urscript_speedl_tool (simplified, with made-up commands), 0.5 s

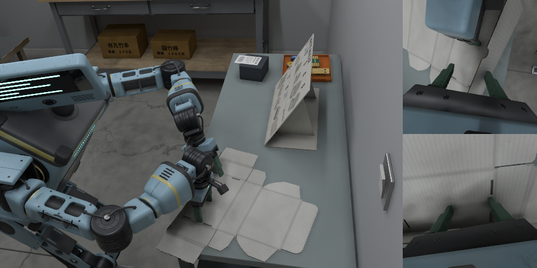R -96 1017 879, 0 100 0, -36 0 -93, 80. L -69 973 991, 28 90 -33, -86 39 32, 70. Base. Camera 1832, -6 62 78, 99 10 0

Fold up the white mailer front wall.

right: speedl(in_tool([0.000, 0.000, 0.000, 0.00, 0.00, 0.00]), a=5)
right: rq_move(70)
left: speedl(in_tool([0.011, 0.099, -0.035, -0.51, -0.23, -0.08]), a=5)
left: rq_move(137)
set_base([0.000, 0.000, 0.000])
